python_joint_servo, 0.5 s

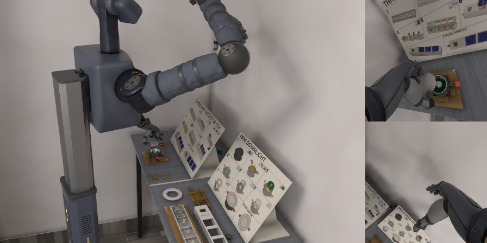R joints 126 43 -76 109 -94 97 -118, 475 -145 695, 15 1 -99, 99 6 15, 96, tips 15 -12 123, 21 106 124, 4 106 125, -13 107 122, -28 104 102. L joints 4 63 -59 117 -5 -50 93, 361 270 73, 1 -14 -99, -98 -20 2, 32, tips 16 -14 109, 16 -79 108, 6 -45 63, -10 -43 56, -22 -42 51. Torso joints 859. Base. Camera -387 -1243 1006, 47 77 -43, 86 -51 4
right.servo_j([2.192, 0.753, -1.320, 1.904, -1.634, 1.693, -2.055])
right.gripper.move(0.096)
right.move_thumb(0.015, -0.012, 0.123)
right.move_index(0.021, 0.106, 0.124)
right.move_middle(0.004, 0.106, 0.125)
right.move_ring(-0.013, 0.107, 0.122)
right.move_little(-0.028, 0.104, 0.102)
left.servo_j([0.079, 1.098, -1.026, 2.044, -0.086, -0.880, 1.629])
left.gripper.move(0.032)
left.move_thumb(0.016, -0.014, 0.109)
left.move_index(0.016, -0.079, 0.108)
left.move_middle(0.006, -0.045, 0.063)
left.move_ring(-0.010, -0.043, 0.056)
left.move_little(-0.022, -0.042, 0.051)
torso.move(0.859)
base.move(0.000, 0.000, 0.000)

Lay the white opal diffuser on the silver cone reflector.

left.servo_j([0.061, 1.018, -1.029, 1.971, -0.120, -0.814, 1.645])
left.gripper.move(0.017)
left.move_thumb(0.016, -0.020, 0.108)
left.move_index(0.017, -0.073, 0.107)
left.move_ring(-0.011, -0.042, 0.056)
left.move_little(-0.021, -0.041, 0.052)
